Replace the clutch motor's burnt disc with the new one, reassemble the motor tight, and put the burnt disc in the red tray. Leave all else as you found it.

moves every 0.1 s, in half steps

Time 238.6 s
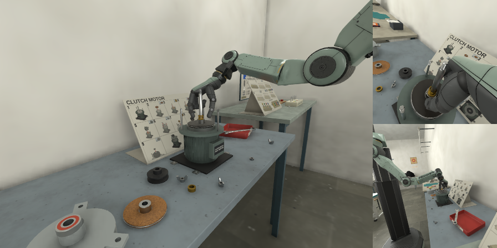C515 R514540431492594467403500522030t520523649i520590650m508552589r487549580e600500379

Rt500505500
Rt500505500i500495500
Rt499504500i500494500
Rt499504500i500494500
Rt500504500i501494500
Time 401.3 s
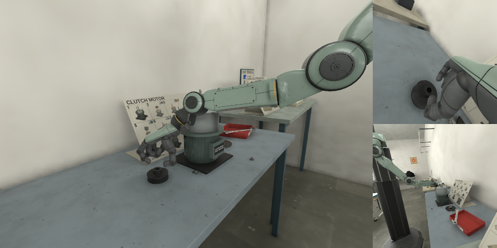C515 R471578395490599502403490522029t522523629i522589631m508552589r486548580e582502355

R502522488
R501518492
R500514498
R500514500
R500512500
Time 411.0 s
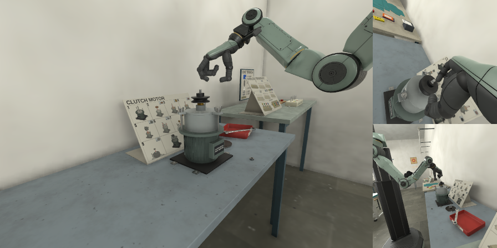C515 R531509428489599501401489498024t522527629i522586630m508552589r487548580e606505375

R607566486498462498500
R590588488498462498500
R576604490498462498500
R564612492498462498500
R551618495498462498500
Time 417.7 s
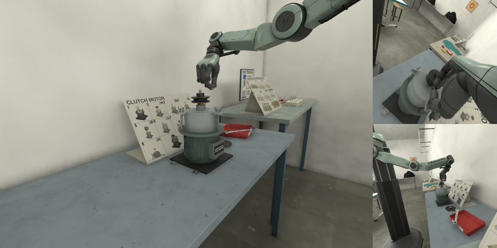C515 R523515442495599491450489414005t522538628i525569630m508554576r486552567e587465406

R430460449500470500500t501505498i500497499
R446474447502476502500
R467492455500484502500
R482502467500490500500
R495510479500494500500
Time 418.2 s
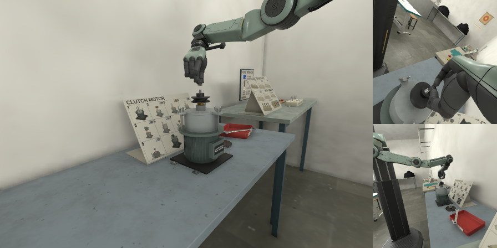C515 R512511430497599491467490406004t522538628i524569631m508554576r486552567e575456402

R502516488
R503512494
R502506498
hold
hold
R500502500
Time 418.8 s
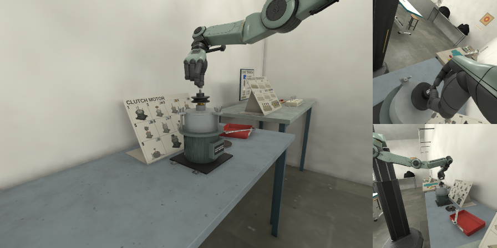C515 R513513429496599490467490406004t522538628i524569631m508554576r486552567e576459400

R500504498
R500506498
R500506500
R500506500
R500506500
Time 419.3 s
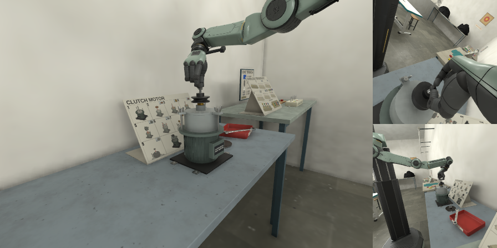C515 R512514429497599490467490406004t522538628i524569631m508554576r486552567e576459400

R500506500
R500506500
R500506500
R500504500
R500502500
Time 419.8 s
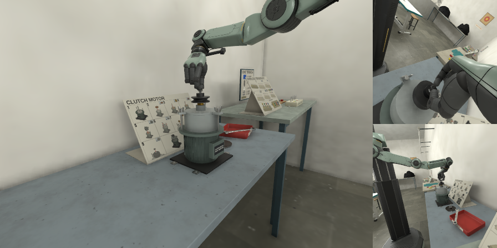C515 R512516429497599490467490406004t523539628i524569631m508554576r486552567e576458401

hold
Rt501505498i501495498
Rt501504499i501496498
Ri501497499m500499501r500499501
R502502498i501496498m500499502r500499502
R502504498t501505498
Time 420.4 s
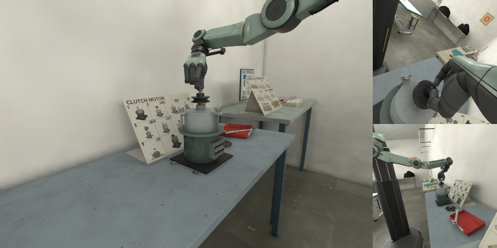C515 R512516429496599490467490406003t523539628i525569631m508553577r487551569e576458400

Ri501494497m500501500
R500506498t501506498r500501499
R502506500500512500500t501507497i501493496m500500499
R502506500500526500500t501508497i501492496m500500499
R504506501500532500500t501509497r500500499
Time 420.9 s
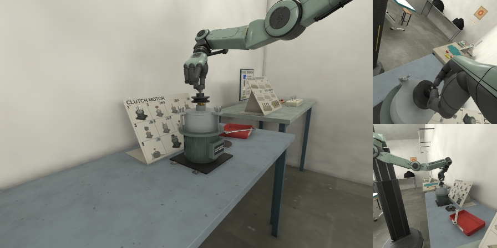C515 R512516430495599491456490411004t522539628i524569631m508554576r486552568e578464399

R504508501500534500500m500500499
R504508499498534500500
R504508499498532500500i502491496
R504508499500536500500
R504508499500548500500
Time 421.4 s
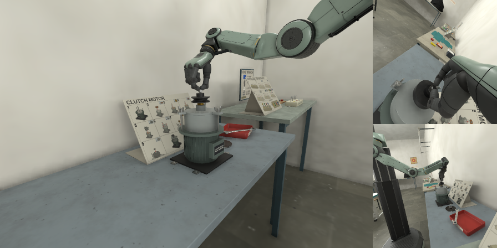C515 R512516430493600493428490431003t522539628i525569631m508554576r487551567e586479394

R504508499500558500500
R504508499500560502500
R504508497500566502500
R504508497500574500500
R504508497500576500500
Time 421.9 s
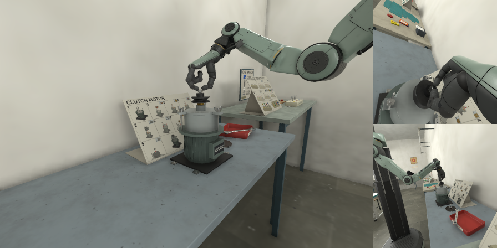C515 R513516431490599499401490488003t522539628i525569632m508554576r487551567e596497381

R502510496500578500500
R502510496500580500500
R503508494500578500500
R501508494500576500500
R501508494500576500500
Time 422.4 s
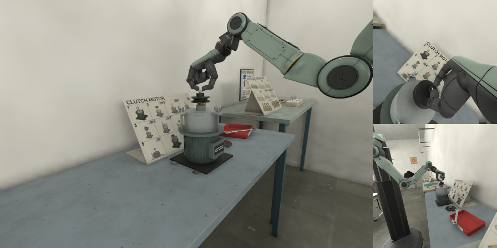C515 R515516431491599505419490558003t522539628i525569632m508554576r487551567e600507366

R501508494502578498500
R499508494502578498500
R499508496500578498500
R499508496500580498500
R497508496500582498500
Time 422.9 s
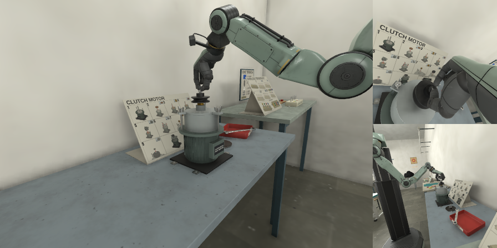C515 R516517431497599510481490598003t522539628i525569632m508554576r487551567e592507358

R497508496500584498500
R497508496500584498500
R494508497500580498500
R494508497500576498500
R496508499501548496500
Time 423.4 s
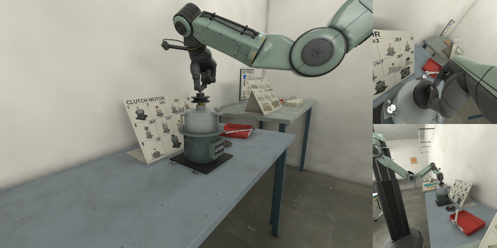C515 R516517429505599509552490585003t522539628i525569632m508554576r487551567e574494360

R496508501501518496500
hold
hold
R498508502498498500500t503507497i501492496
R498508504498492500500t501503499i500497499
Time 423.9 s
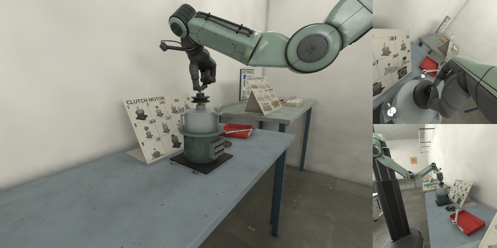C515 R516517429506599509554489583003t522539628i525569632m508554576r487551567e572492361

R498508504500466500500t500499500i500501500
R498508504500440500500
R499508504500426500500t500499500i500501500
R501504504500418500500t500499500i500501500
R502502502500416500500t500497500i500502500
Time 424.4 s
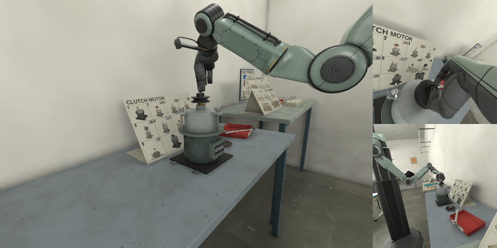C515 R515518430500600510494490599007t522537628i524572632m508554576r487551567e585503357

R500502502500418500500t500494501i500507499m500499503r500499503
R499500504500420502500t500494500i499508498m500498508r500498507
R499500504500420502500t500498500i499505499m500498509r500497508
R498498502500422502500t500502500i499500500m500500507r500498507
R498498502499424504500t500503500m500501506r500499505
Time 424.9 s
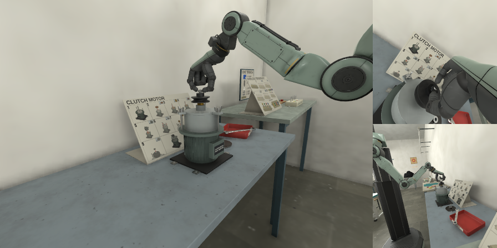C515 R514518431494600507428491568013t522533629i523579631m508552586r487548577e598508361

R498498502499422504500t500503500
R498500502500422502500i500499500r500500502
R498500502500422502500
R498498502498420502500
R498498500498418502500
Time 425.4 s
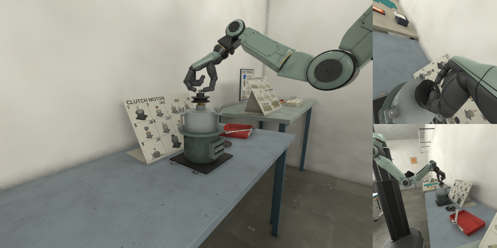C515 R513518430490600501400490500011t522535629i523578631m508553589r487548580e599503374

R498498500498420502500
R498498500498424500500
R498496500498428500500
R498496500498434502500
R498498500500442502500
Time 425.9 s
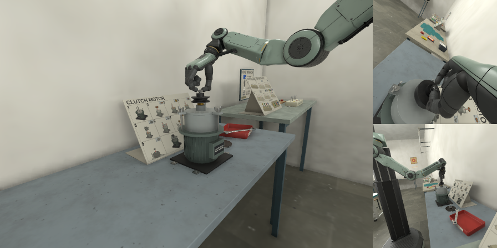C515 R513518430492599494423489437011t522535629i523578631m508553589r487548580e590487390

R500498498500448500500
R498498498500450498500
R498498498500466498500
R500498498500486500500
hold
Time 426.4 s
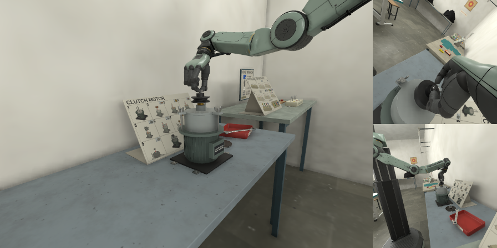C515 R513518429494599491446489416011t522535629i523578631m508553589r487548580e582473397

hold
Rt500499500i500499500
Rt500503500i500496500
Rt500504500i500495500
Ri500495500
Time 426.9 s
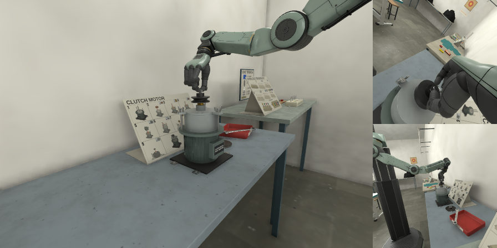C515 R513518430494599491446490417007t522537629i524573631m508553589r487548580e582473396

Rt500498500i500495500
Ri501495500
Rt500499499i500499499
Rt501504499i501497498m500500499r500501499
Rt501506498i501496497m500500496r500500496
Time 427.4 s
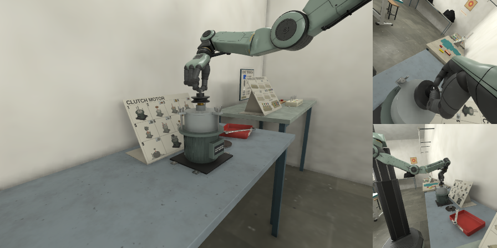C515 R513518429494599491446490417006t522537628i525570630m508553588r487549579e582473396

R502500502500516500500t501504498i501497498
R502500502500538500500t500505498i500496498m500500496r500500496
R502500500500550500500i500495498m500500496r500500497
R502500500500552500500t500506498i501494498m500500496r500500497
R502500502500558500500i501493497m500500496r500501497
